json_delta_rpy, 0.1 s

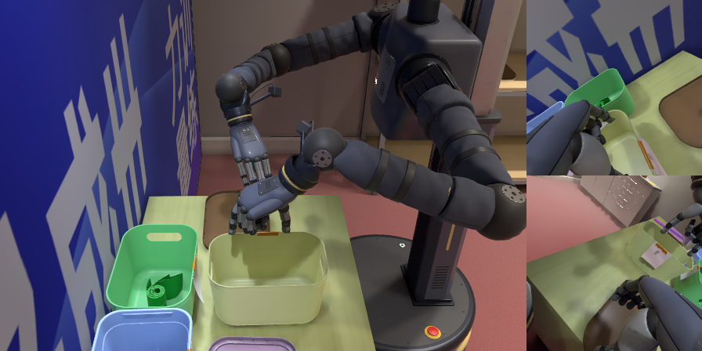R 434 182 77, -10 -5 -99, -30 95 -2, 70, tips 15 4 125, 21 89 126, 4 89 125, -12 90 122, -27 92 108. L 441 465 154, 1 -10 -99, -100 -4 -1, 60, tips 15 4 124, 15 -98 126, 6 -43 74, -10 -40 65, -22 -39 59. Camera 453 1259 814, -2 -83 -56, -100 2 1

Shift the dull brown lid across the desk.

{"right": {"position": {"x": -6.4, "y": 8.8, "z": -6.2}, "rotation": {"roll": 0.1, "pitch": 0.2, "yaw": 4.5}}, "left": {"grip": 0.63}}
